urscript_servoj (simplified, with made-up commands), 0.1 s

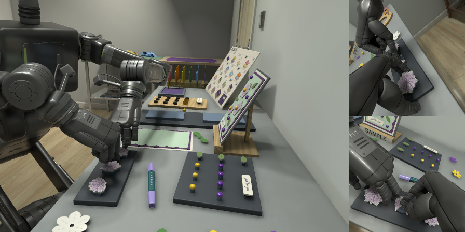R joints 78 49 -64 96 84 -59 21, 561 -151 48, -16 30 -94, 89 47 0, 0, tips 9 43 122, 18 46 124, 6 45 62, -10 43 55, -22 42 50. L joints 83 18 -75 91 71 -60 5, 524 -78 24, 3 -5 -100, -42 91 -6, 67, tips 15 -6 125, 24 -87 125, 6 -89 126, -10 -40 66, -22 -39 59. Torso joints 181. Base. Camera 956 -507 325, -50 80 -32, 84 54 3
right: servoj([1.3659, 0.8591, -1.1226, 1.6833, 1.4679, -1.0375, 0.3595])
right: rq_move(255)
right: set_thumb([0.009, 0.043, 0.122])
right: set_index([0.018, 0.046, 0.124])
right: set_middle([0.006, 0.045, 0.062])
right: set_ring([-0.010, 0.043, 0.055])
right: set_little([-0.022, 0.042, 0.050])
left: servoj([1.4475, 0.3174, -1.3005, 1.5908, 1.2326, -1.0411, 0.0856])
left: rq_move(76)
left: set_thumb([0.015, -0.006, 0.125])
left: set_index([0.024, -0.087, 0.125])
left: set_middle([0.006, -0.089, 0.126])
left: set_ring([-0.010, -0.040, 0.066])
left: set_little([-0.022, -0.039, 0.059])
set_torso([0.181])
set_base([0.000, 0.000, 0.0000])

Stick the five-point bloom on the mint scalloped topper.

right: servoj([1.3649, 0.8581, -1.1237, 1.6780, 1.4680, -1.0394, 0.3551])
right: set_thumb([0.016, 0.048, 0.121])
right: set_index([0.020, 0.036, 0.119])
right: set_ring([-0.011, 0.042, 0.056])
left: servoj([1.4454, 0.3141, -1.3085, 1.5813, 1.2383, -1.0540, 0.0835])
left: rq_move(115)
left: set_thumb([0.015, -0.007, 0.125])
left: set_middle([0.006, -0.081, 0.126])
left: set_ring([-0.010, -0.041, 0.066])
left: set_little([-0.021, -0.039, 0.060])
set_base([0.000, 0.000, 0.0003])
